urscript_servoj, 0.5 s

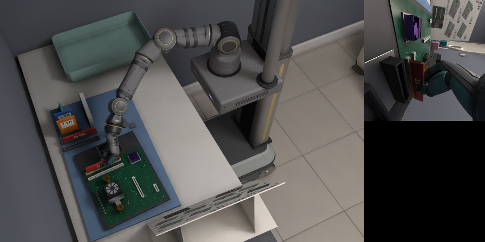R joints 18 76 59 64 -13 16 -114, 690 231 60, 73 10 -67, -7 100 6, 4, tips 11 29 105, 20 46 105, 5 46 106. Torso joints 516. Base. Camera 723 1065 1398, -23 -54 -81, -91 42 -2
servoj([0.3068, 1.3338, 1.0302, 1.1117, -0.2241, 0.2788, -1.9879])
rq_move(243)
set_thumb([0.011, 0.029, 0.105])
set_index([0.020, 0.046, 0.105])
set_middle([0.005, 0.046, 0.106])
set_torso([0.516])
set_base([0.000, 0.000, 0.0000])

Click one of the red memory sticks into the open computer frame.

servoj([0.3055, 1.3355, 1.0297, 1.1086, -0.2243, 0.2807, -1.9883])
rq_move(203)
set_thumb([0.011, 0.025, 0.105])
set_index([0.020, 0.052, 0.105])
set_middle([0.005, 0.054, 0.106])
